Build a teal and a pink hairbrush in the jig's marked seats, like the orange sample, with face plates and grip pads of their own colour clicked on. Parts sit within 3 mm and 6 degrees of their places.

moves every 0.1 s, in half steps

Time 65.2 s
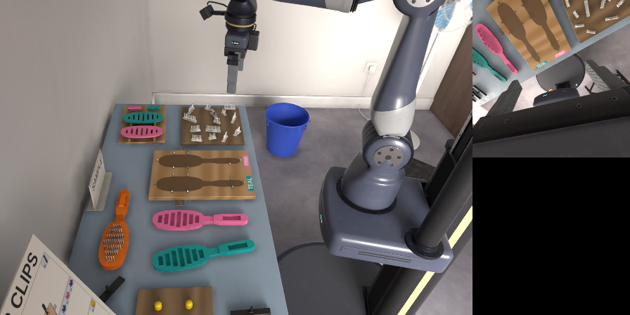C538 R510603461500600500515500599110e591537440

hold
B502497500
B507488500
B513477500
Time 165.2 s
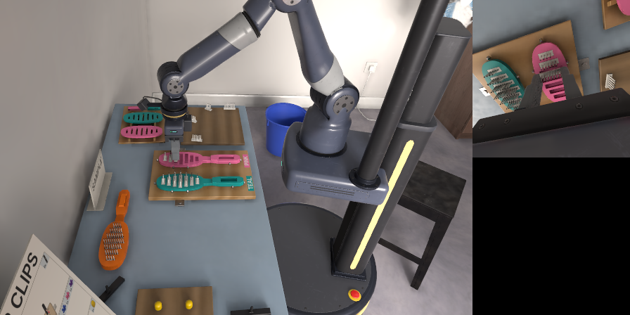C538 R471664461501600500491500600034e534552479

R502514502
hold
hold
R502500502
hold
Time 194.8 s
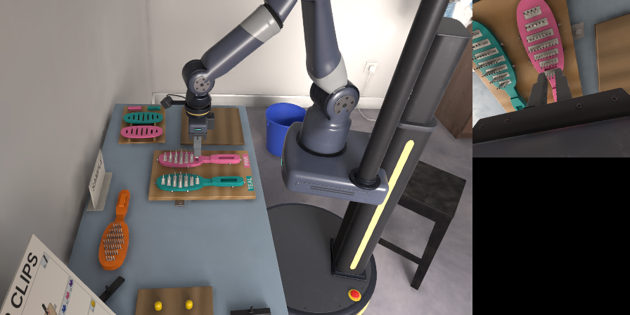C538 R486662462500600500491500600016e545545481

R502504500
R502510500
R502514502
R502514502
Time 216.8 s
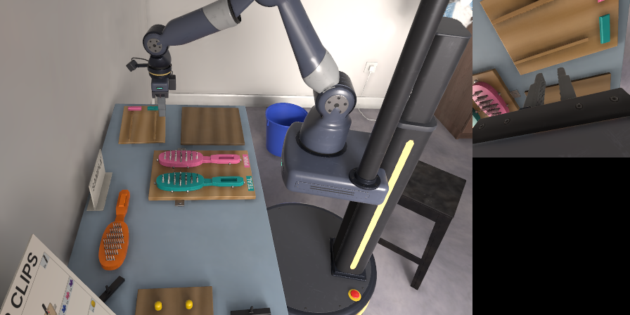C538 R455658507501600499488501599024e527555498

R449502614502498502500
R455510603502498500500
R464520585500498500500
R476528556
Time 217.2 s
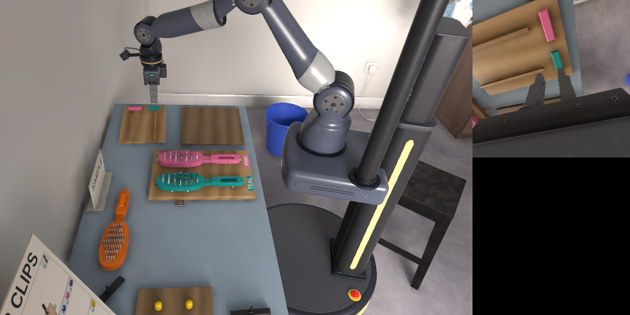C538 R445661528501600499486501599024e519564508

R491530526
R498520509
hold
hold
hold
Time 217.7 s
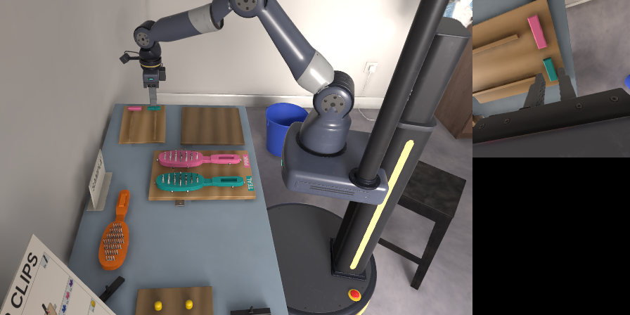C538 R445665530501600500486500599024e517567510

hold
hold
R502498498
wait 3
R504510499
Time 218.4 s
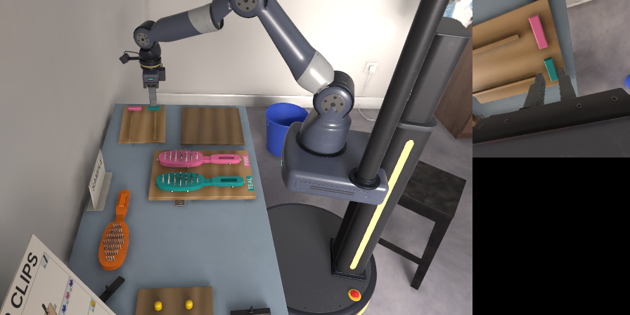C538 R445664529501600500486500599024e517567510

R504522499
R502524500
R502518502
R502510502
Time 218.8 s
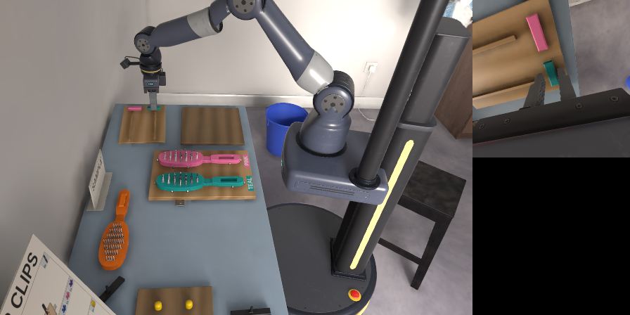C538 R445669529501600500486500599024e515569511

hold
hold
hold
R502498500500500500476
hold
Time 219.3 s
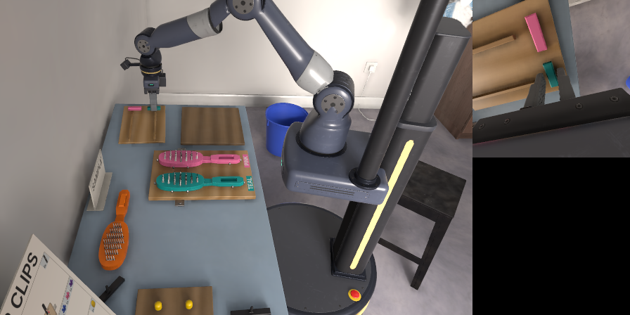C538 R445670529501600500486500599022e515569511

hold
hold
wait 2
R502478500
R504460497
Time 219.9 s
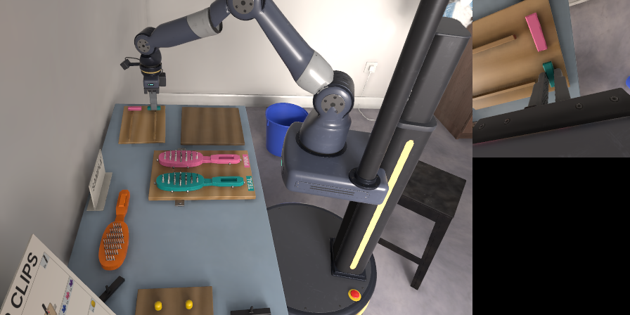C538 R445668529501600500486500599013e516569510

R510450488
R521452473
R544462444
R565474416
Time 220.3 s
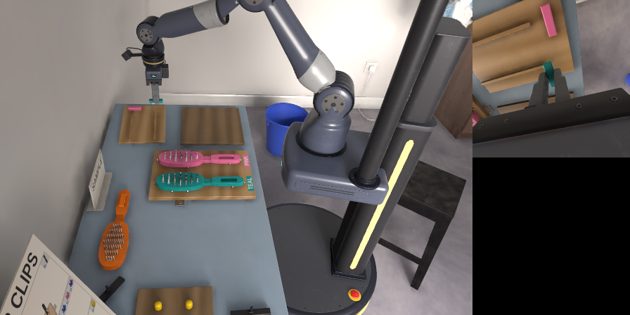C538 R448659525500600500487500599013e522561506

R574486402500502500500
R574494402
R574498402
R574498402500502500500
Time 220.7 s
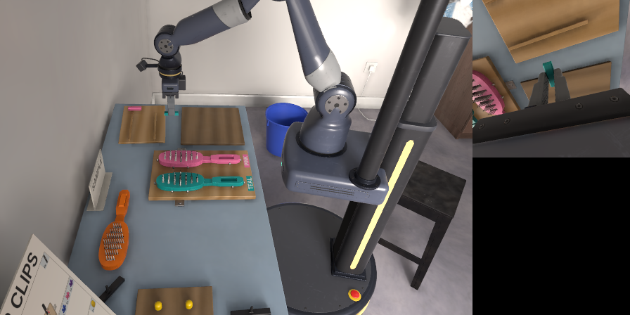C538 R465657501500600500487500599013e534550496

R576498399
R576498399498502498500
R574500400498502498500
R574500402
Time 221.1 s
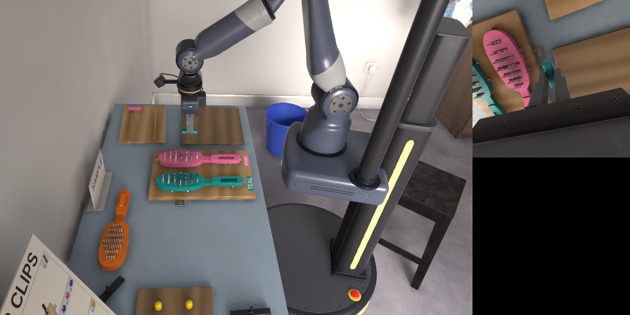C538 R479657481500600501489499599013e545544487

R574498402498502500500
R574498402
R574498400
R571500404500502498500
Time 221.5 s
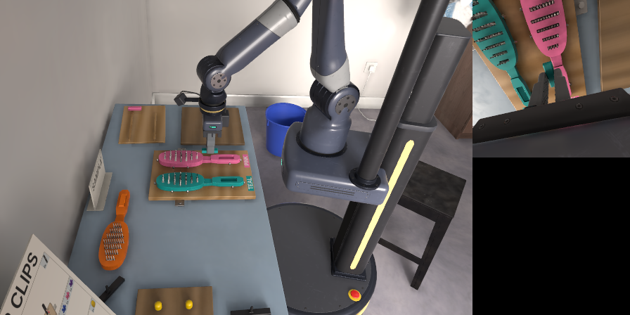C538 R497657457500600501490499599013e554541481

R563504414
R553510428
R535520452
R518526476
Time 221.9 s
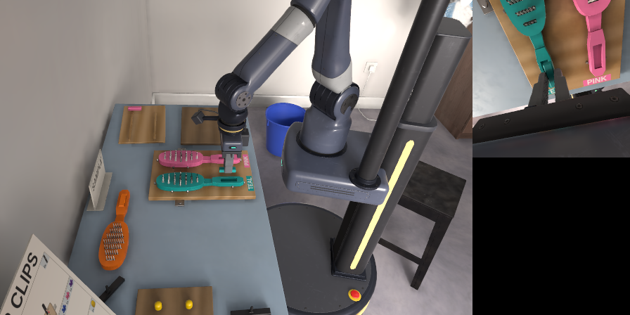C538 R509660441500600501491499600013e557542475

R506518491
hold
R500500502498500500500
hold
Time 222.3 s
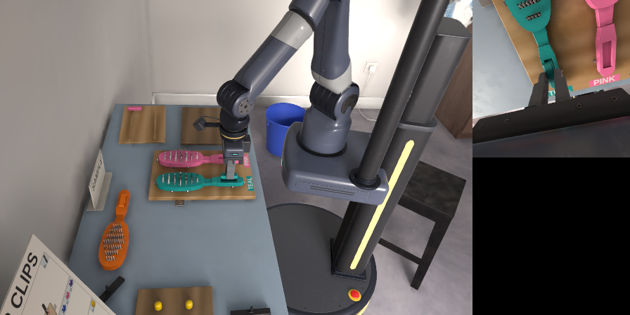C538 R509662440500600500491500600013e556542473

R500498502
hold
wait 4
R498500502
hold
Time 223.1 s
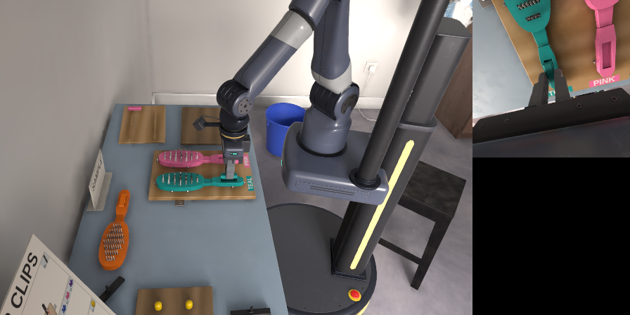C538 R509662440500600500491500600013e556542473

hold
hold
R503506504
R503514504
R502516502
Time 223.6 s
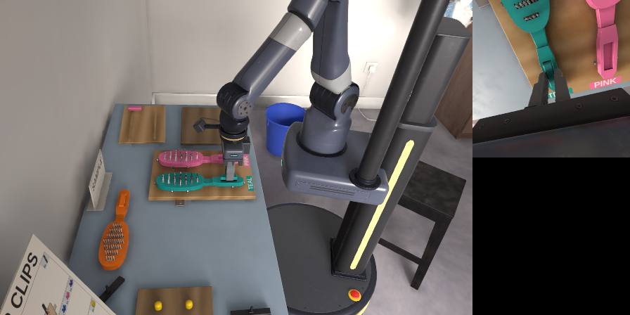C538 R509664440500600500491500600013e555543473

R502514502
hold
R500502502
R500500502
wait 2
R500506502
R500510502
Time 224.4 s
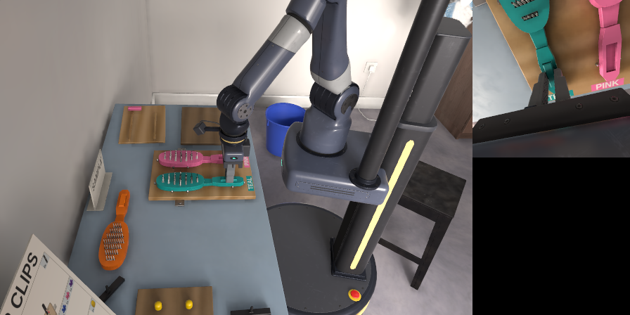C538 R509666440500600500491500600013e554543472

R500514502
R500518502
R500518502
R500516502
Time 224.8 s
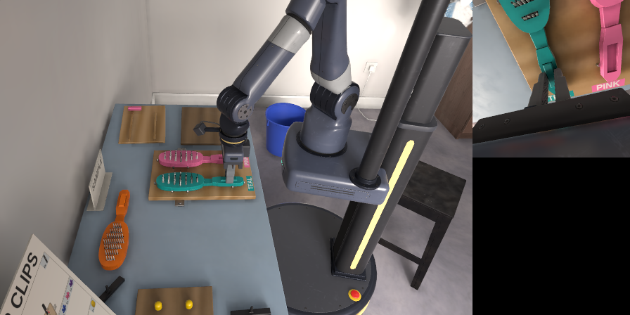C538 R509666440500600500491500600013e553544472

R500506502
R500498502
R500496502
hold
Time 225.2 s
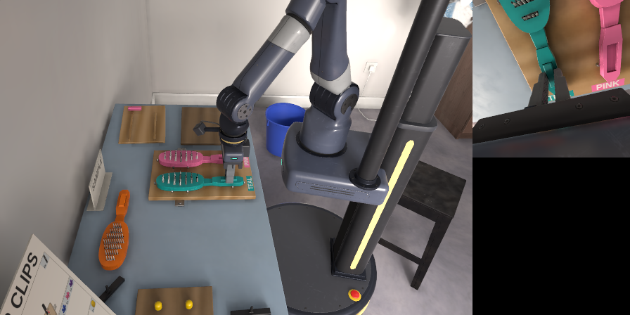C538 R509666440501600500491500600013e554544472

hold
hold
R502498502500500500511
hold
hold
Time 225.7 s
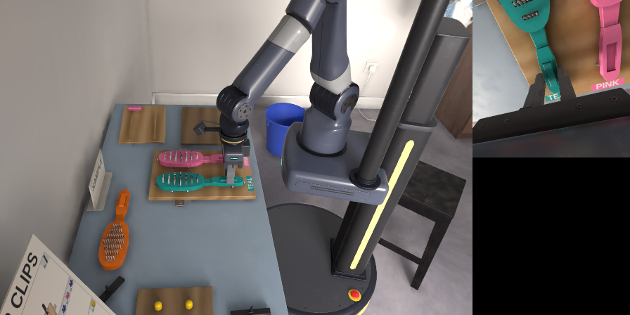C538 R510666440501600500491500600024e554543472

R500500502
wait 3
R500486502
R499472504
R489462514
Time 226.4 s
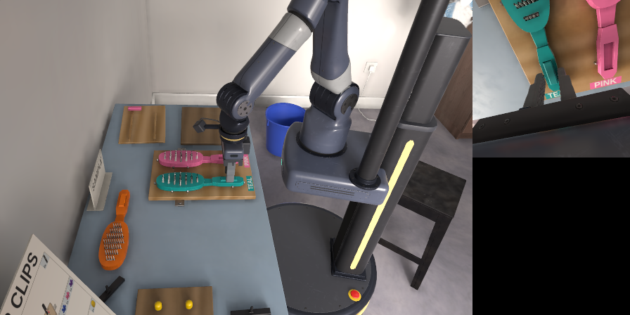C538 R509663440501600500491500600024e556542473

R475462529
R451474552
R429488575
R419496587500498500500
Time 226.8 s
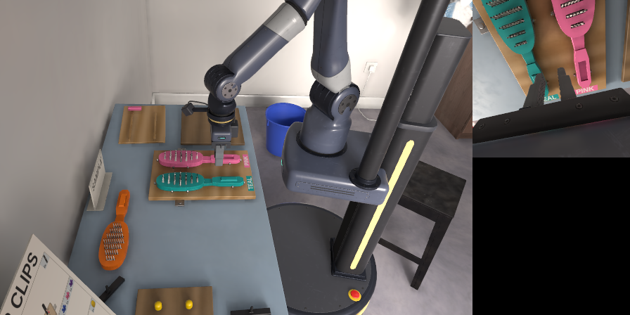C538 R502658449501600500491500600024e554542479

R420498589
R418500590502498502500
R418500590
R420500589
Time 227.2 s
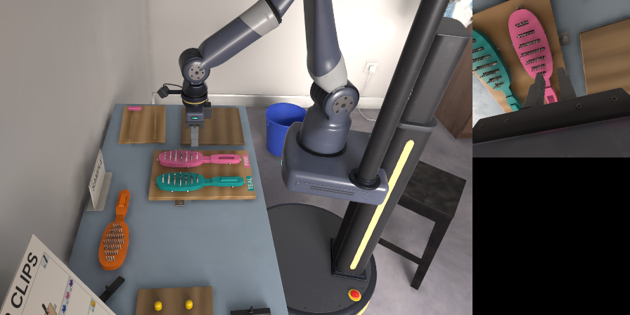C538 R482657470501600500489500599024e545545484

R418502590500498502500
R417502588
R417500588
R419500587502498500500
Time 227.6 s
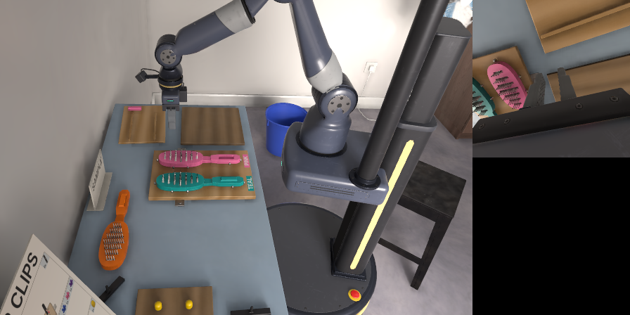C538 R464657490501600499489501599024e533551492

R420500589
R420500589500498502500
R419500587
R419500585
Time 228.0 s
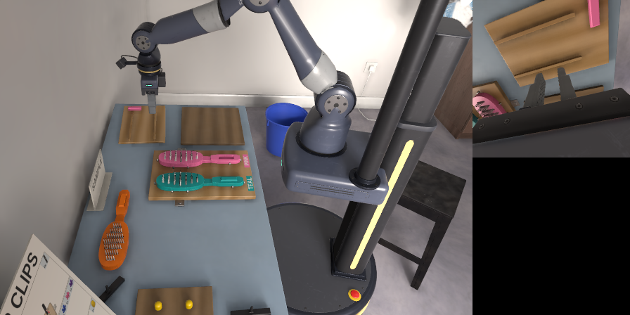C538 R446657509501600500487501599024e521561500

R421504585
R435512572502498502500
R448520557
R467526537
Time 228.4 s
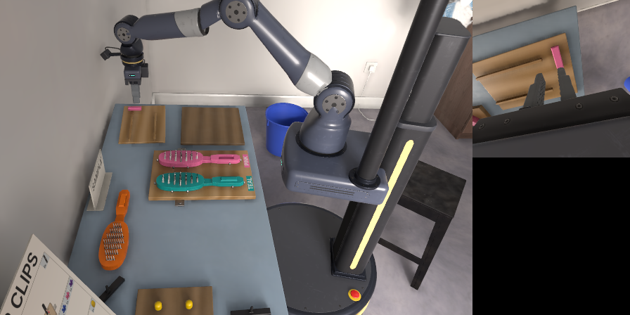C538 R432659524501600500486500599024e509576508

R483530520
R495518507
hold
hold
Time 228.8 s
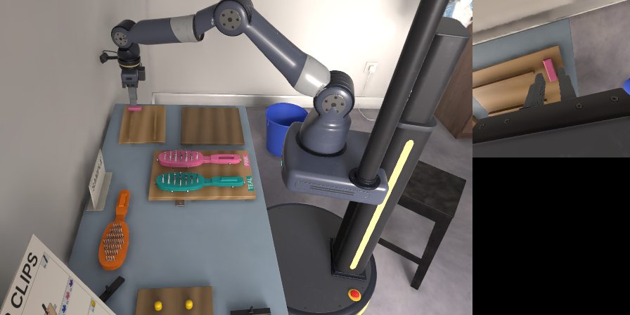C538 R429664528500600501486500599024e507580510

hold
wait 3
R504498499
hold
R502498500
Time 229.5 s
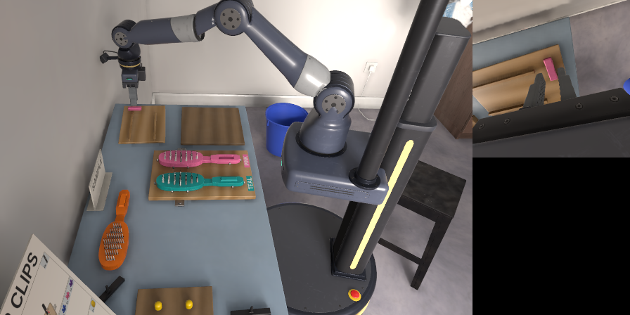C538 R429664527500600501486499599024e507580509

hold
R502506500
R502518500
R502524500
R502522500
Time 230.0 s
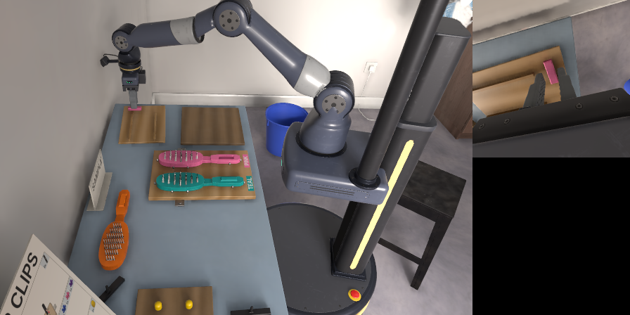C538 R429667527500600501486499599024e507581510

R502514500
hold
hold
hold
R502498502500500500476
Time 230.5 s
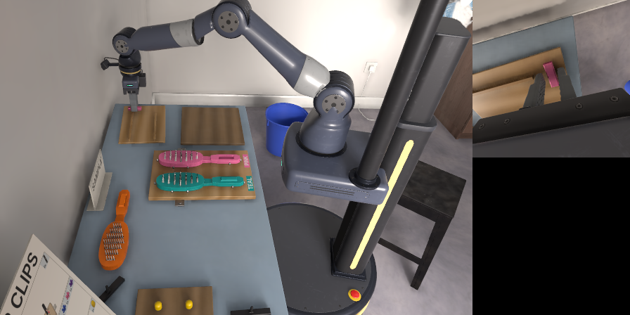C538 R429670527500600501486499599024e506582510

hold
hold
hold
hold
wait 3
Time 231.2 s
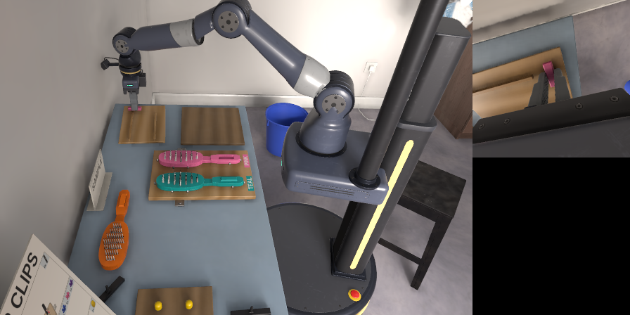C538 R429670527500600501486499599013e506582510

R502478500
R504458499
R514450489
R530454476
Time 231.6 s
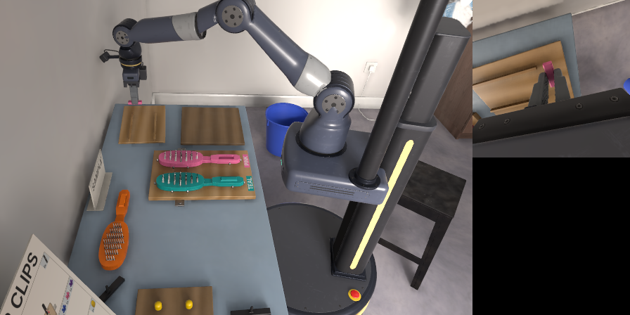C538 R431661525500600501486499599013e508578509

R560462453
R587476434498502498500
R601488421
R603496421500502498500
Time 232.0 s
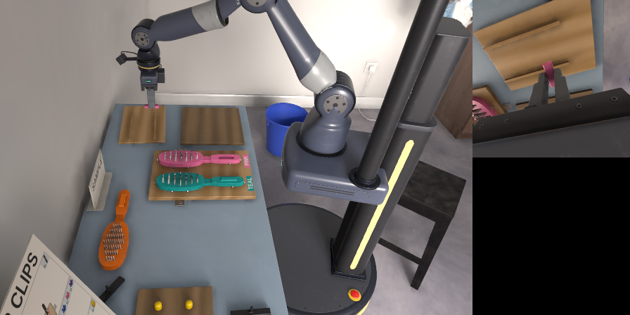C538 R446657513500600500487500599013e521561502

R603498421500502500500
R603498421500502500500
R603498423
R603498421500502498500
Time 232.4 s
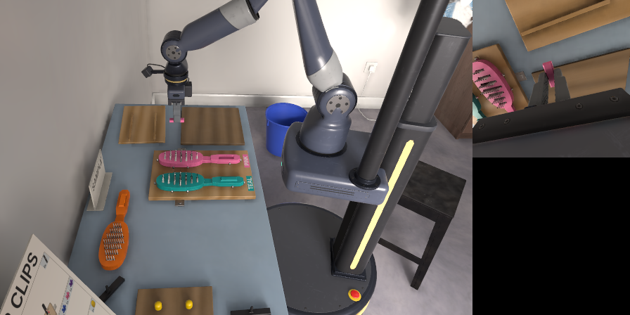C538 R471657493500600501489499599013e536549494

R603498421
R603498421498502498500
R601498423
R599498423498502500500
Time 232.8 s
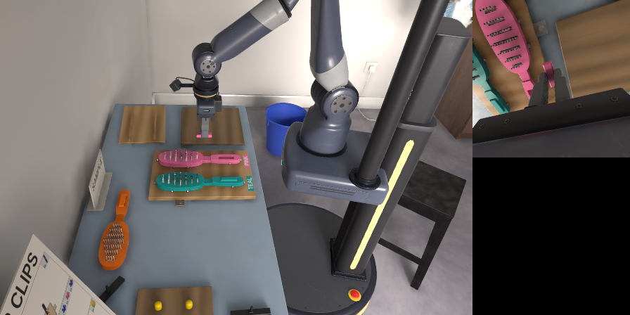C538 R493657476500600501490499599013e552542488

R588504430
R574510442500502498500
R548520462
R526526478
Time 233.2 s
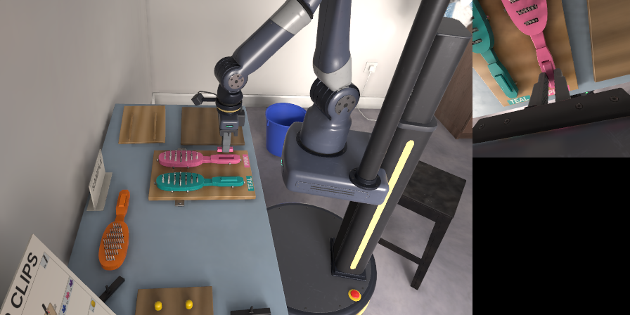C538 R507661465500600501491499600013e560539484

R511518492
R504506499
hold
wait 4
R498500502
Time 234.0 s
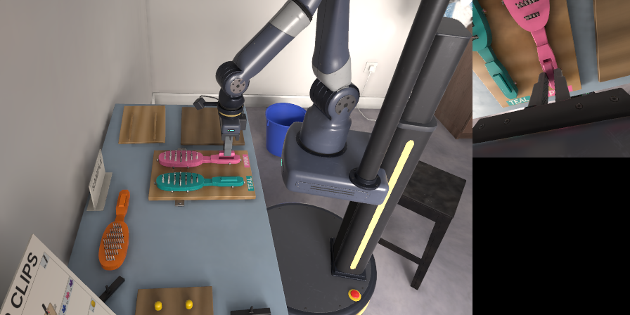C538 R508662464501600500491500600013e558540483

hold
hold
hold
R502506500
R502514500
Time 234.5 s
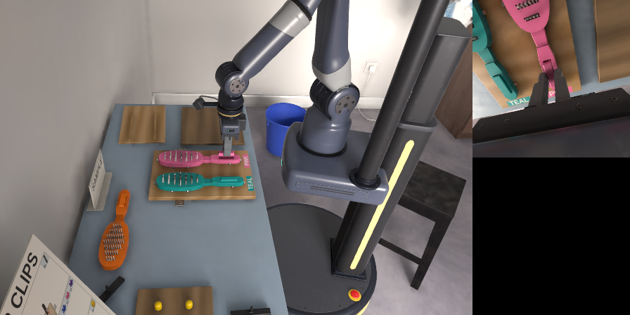C538 R507663464501600500491500600013e558540483

R502516500
R500514502
R500508502
hold
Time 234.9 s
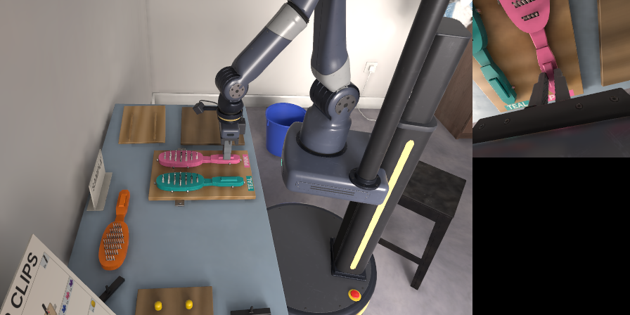C538 R507666464501600500491500600013e555541482

hold
R502506502
R502512502
R502516502
R502520502
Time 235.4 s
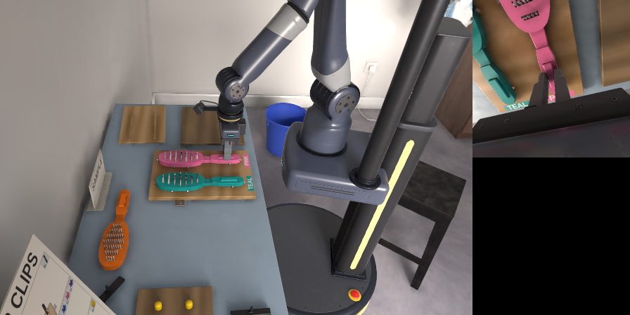C538 R507666464500600500491500600013e555541482

hold
hold
R502506502
R502498502
R502496502
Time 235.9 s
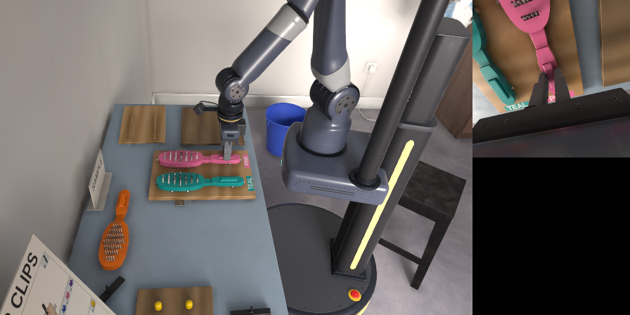C538 R507667464500600500491500600013e555541482

hold
hold
R500498502500502500511
hold
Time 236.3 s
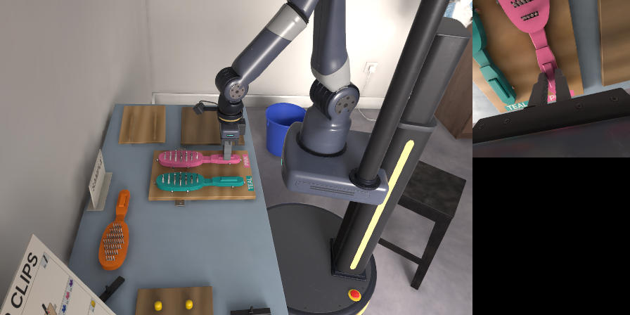C538 R507666464501600500492500600019e555541482

hold
hold
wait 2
R500484500498500500526
R500466500
